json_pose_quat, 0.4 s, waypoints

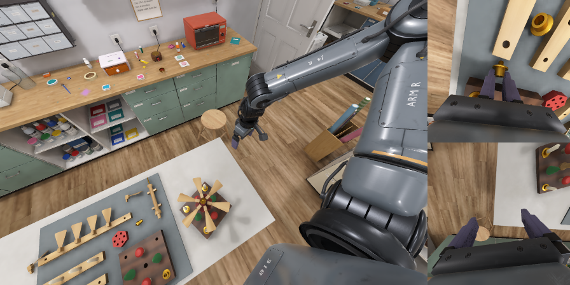R 370 -385 297, 0 0 -100, 0 100 0, 94. L 305 410 40, 10 -1 -99, 99 -10 10, 20. Base. Camera 208 -47 862, 37 -35 -86, -69 -72 0
{"right": {"position": [0.370, -0.385, 0.297], "rotation": [0.001, 0.000, 1.000, 0.001], "gripper": 0.094}, "left": {"position": [0.305, 0.410, 0.040], "rotation": [0.038, 0.741, 0.670, 0.035], "gripper": 0.020}, "base": [0.000, 0.000, 0.000]}

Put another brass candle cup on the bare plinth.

{"left": {"position": [0.320, 0.395, 0.117], "rotation": [0.111, 0.711, 0.694, -0.037], "gripper": 0.000}}
